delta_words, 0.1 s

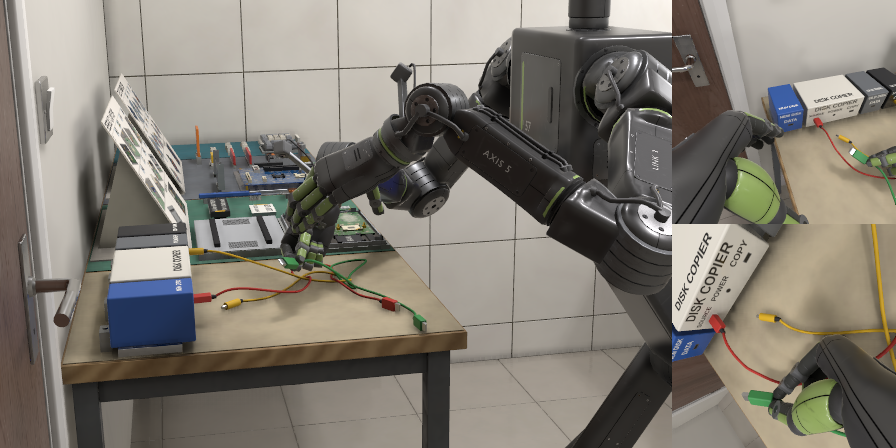R -72 440 1459, -2 27 -96, -52 82 24, 0, tips 15 37 125, 16 53 126, 6 45 63, -10 43 56, -21 41 51. L -5 313 1279, -11 82 56, 98 0 19, 96, tips 15 12 123, 21 -106 124, 4 -106 125, -13 -107 122, -28 -104 102. Base. Camera 515, -1 25 97, 100 2 0

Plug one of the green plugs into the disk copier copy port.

R left 24 up 1 away 16 tipnear 5 cw 9 tipright 9t501512496i502489496m500500500r500500500l500500500 B500500500
